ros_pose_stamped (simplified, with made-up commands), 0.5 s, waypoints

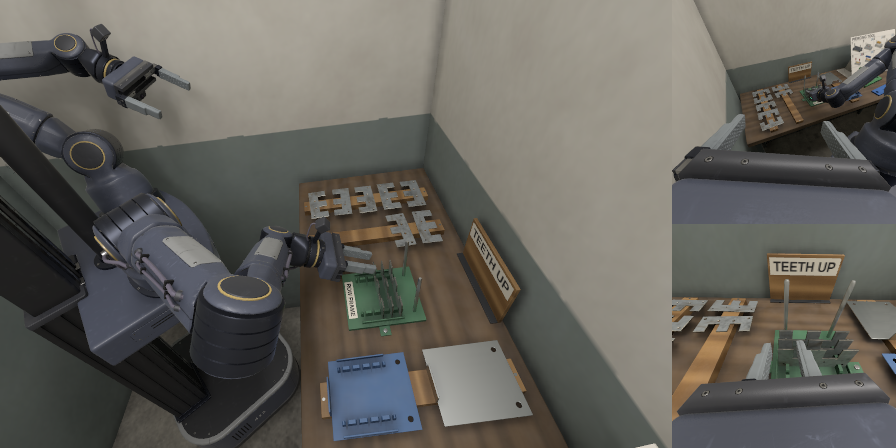R 415 -431 926, 73 -53 -44, -55 -83 9, 35. L 262 60 1241, 53 -73 -43, -84 -52 -14, 110. Base. Camera 95 -754 1508, 42 57 -70, 75 -66 -8
right_pose: {position: {x: 0.4148, y: -0.4309, z: 0.9256}, orientation: {x: 0.819, y: -0.220, z: 0.496, w: 0.188}}
right_gripper: {position: 0.0349}
left_pose: {position: {x: 0.2624, y: 0.0600, z: 1.2413}, orientation: {x: 0.720, y: -0.441, z: 0.494, w: 0.208}}
left_gripper: {position: 0.1100}
base: {forward: 0.0000, left: 0.0000, turn_left: 0.000}

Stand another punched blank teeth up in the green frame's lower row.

right_pose: {position: {x: 0.4448, y: -0.4121, z: 0.9534}, orientation: {x: 0.865, y: 0.186, z: 0.316, w: 0.343}}
right_gripper: {position: 0.0319}
left_pose: {position: {x: 0.2629, y: 0.0607, z: 1.2411}, orientation: {x: 0.719, y: -0.441, z: 0.495, w: 0.208}}
base: {forward: 0.0000, left: -0.0001, turn_left: 0.000}
